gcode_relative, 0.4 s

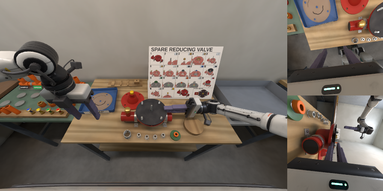R 448 -124 116, -2 100 -5, 0 5 100, 13. L 359 240 197, 0 0 -100, 0 -100 0, 71. Base. Head 0 48. Camera 149 0 563, 67 0 -74, 0 -100 0

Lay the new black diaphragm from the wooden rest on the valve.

T1 G91 G1 X0.0 Y-6.3 Z0.2
